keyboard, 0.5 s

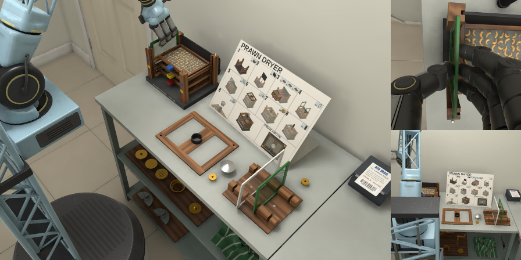R -132 878 1323, 26 96 11, 66 -9 -75, 0, tips 0 -12 175, 30 10 178, 0 10 178, -30 9 178. Camera 1066, 0 74 67, 100 0 0

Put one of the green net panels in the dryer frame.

> f20 s1 thumb 0 -27 14 index 0 15 6 middle 0 15 6 ring 0 15 6
